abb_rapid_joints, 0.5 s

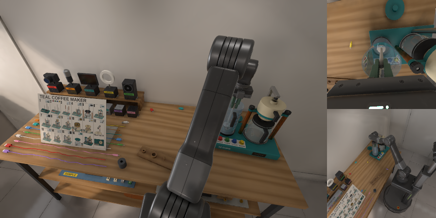R joints 19 52 55 0 74 -14, 639 -272 240, -1 0 -100, -10 -100 0, 11. Torso joints 529. Base. Camera -84 12 780, 76 12 -64, 15 -99 0
MoveAbsJ [19.2,51.6,55.2,-0.2,73.6,-13.5], vmax, fine, tool0;
g_MoveTo 10.7;
Set_torso [528.7];
Set_base [0.0,0.0,0.0];

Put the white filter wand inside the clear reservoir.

MoveAbsJ [19.2,53.1,56.3,-0.3,71.1,-13.5], vmax, fine, tool0;
g_MoveTo 0.0;
Set_base [0.2,0.0,0.0];
